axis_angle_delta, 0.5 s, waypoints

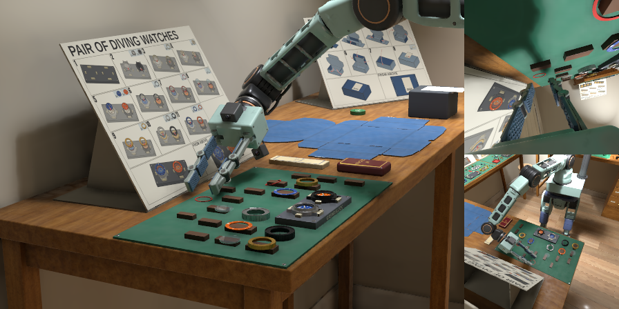R 673 4 34, 8 86 -50, -100 10 0, 39. Base. Camera 89 1231 399, 39 -89 -23, -92 -39 -2

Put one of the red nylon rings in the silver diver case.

position: -0.1 -0.1 -1.4
